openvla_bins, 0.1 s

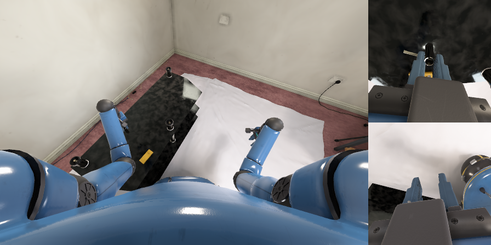R 450 128 807, 0 52 85, 0 85 -52, 32. L -395 35 810, 0 52 86, 74 -58 35, 19. Base. Head 0 58. Camera 1318, 0 -52 -85

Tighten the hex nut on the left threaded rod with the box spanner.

128 128 128 128 128 128 87 111 135 124 128 128 127 25 128 128 128 128 128
